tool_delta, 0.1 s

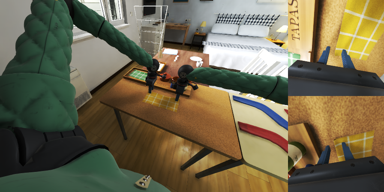R 246 504 507, 0 100 -1, -40 -1 -92, 38. L 56 504 591, -1 100 -2, -40 -2 -92, 38. Base. Camera 528, 0 69 72, 100 0 0

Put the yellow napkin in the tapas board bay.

R501500512500500500497 L500500511501500500497 B500500500
